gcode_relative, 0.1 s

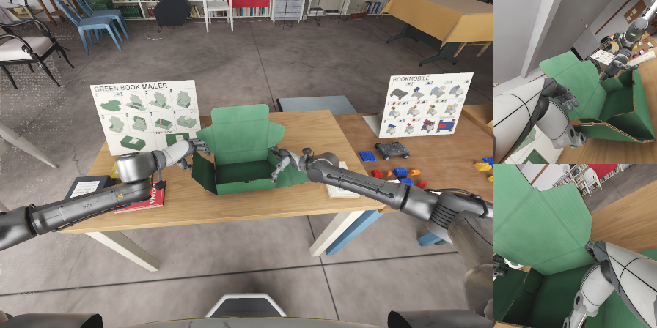R 637 -79 59, -16 90 -41, 97 7 -22, 104, tips 6 -40 114, 25 142 112, 6 143 112, -12 143 108. L 616 169 119, 36 -38 -85, -58 62 -53, 54, tips 13 -16 134, 25 -86 135, 6 -85 135, -12 -87 131. Base. Head 0 50. Camera 130 1 681, 64 -1 -77, -1 -100 0

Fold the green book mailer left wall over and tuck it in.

T2 G91 G1 X3.4 Y-14.4 Z4.1 A0.5 B0.0 C-0.8 S52.1
